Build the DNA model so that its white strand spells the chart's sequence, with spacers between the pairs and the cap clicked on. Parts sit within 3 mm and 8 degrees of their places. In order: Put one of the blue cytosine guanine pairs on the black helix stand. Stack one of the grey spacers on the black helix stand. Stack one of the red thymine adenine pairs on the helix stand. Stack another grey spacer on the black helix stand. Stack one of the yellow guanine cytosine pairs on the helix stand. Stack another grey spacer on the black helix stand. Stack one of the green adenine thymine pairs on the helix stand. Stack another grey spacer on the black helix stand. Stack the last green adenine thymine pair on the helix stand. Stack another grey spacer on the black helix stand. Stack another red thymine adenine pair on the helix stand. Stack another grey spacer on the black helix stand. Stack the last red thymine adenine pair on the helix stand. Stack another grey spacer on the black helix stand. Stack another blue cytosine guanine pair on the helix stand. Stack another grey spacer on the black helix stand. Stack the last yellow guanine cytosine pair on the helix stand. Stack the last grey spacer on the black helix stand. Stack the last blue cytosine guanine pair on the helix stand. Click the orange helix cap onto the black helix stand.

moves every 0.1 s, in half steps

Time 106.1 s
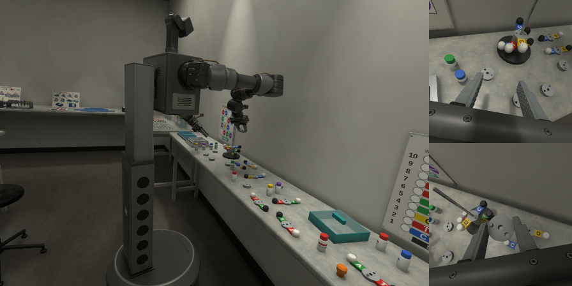C514 R554560600535574557585500448041e575489520 L497586645577564496495500400058e412501687

R431462598502474500500
R437464594500482500500
R443466587500488500500
R452472573
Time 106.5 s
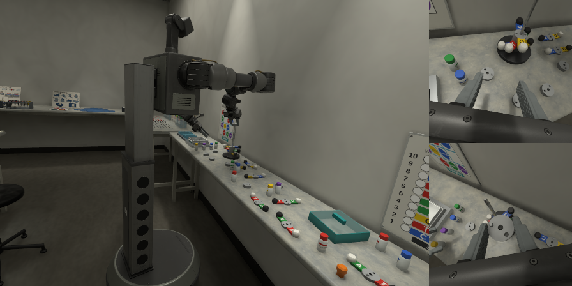C514 R543553618529574560591500458041e569485535 L497586645577564496495500400058e412501687

R463480556
R476486537
R485490523
hold
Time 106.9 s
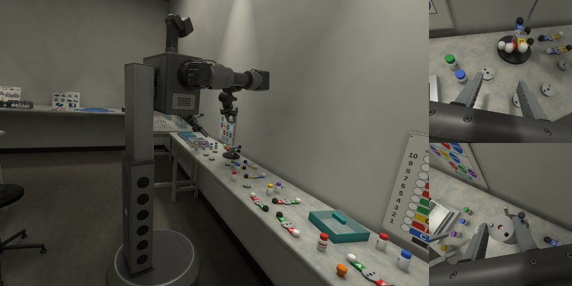C514 R538551625529574561591500458041e563483543 L497586645577564496495500400058e412501687

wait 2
R500500500
hold
R502500502
R508500506
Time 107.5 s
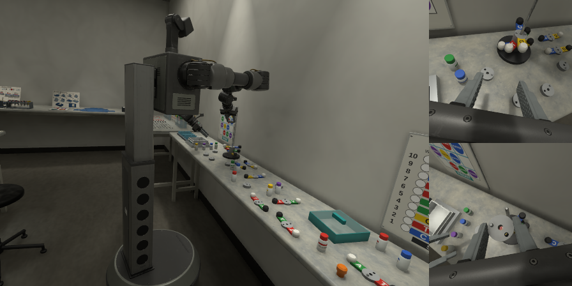C514 R538551625529574561591499458041e563483543 L497586645577564496495500400058e412501687

R515500513
R521502521
R525502525
R528504527500498502500
